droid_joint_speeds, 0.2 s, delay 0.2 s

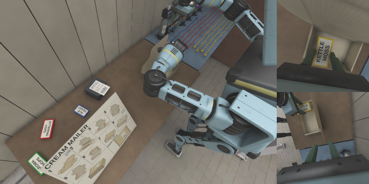R joints 121 25 -84 65 102 -96 -53, 598 -152 331, 1 19 -98, 99 11 3, 36. L joints 105 20 -92 101 71 -89 94, 487 48 147, 23 6 -97, 20 -98 -2, 49. Torso joints 459. Base. Camera 206 652 858, 31 -41 -86, -71 -70 7

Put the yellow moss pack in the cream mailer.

[0.00, -0.01, 0.00, -0.01, 0.00, 0.00, 0.00, 0.67, -0.01, 0.00, -0.02, -0.02, -0.01, 0.01, -0.05, 0.57, 0.000, 0.000, 0.000, 0.00]
